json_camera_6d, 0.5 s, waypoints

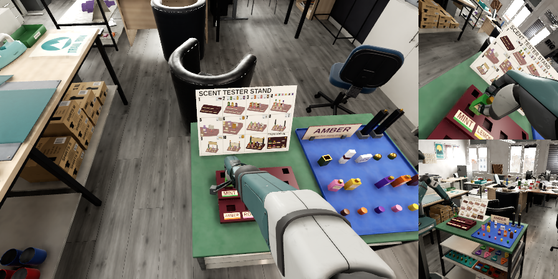R 73 137 711, 0 61 79, -7 -79 61, 17, tips 15 31 124, 21 62 125, 4 63 125. Base. Head 87 53. Camera 776, 0 -61 -80
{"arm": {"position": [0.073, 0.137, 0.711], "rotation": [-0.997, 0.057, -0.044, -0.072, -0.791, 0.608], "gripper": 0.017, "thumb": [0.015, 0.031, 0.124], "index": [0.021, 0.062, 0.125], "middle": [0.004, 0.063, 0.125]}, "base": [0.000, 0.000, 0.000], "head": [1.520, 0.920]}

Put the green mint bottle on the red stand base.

{"arm": {"position": [0.074, 0.149, 0.728], "rotation": [-0.998, 0.056, -0.042, -0.070, -0.790, 0.609], "gripper": 0.002, "thumb": [0.016, 0.050, 0.118], "index": [0.020, 0.050, 0.122], "middle": [0.004, 0.058, 0.124]}, "base": [0.000, 0.000, 0.000], "head": [1.514, 0.918]}
